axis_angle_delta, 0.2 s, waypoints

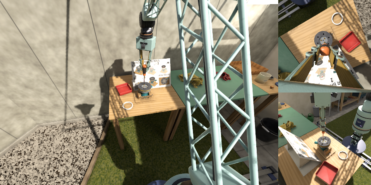R 849 -3 319, 1 0 -100, 58 81 1, 31. Base. Camera 62 194 778, 73 -14 -67, -19 -98 0

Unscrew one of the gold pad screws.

position: 0.0 -0.1 0.0; rotation: 0.01 0.03 -1.00 19.9; gripper: 2.2
base: 0.0 0.0 0.0
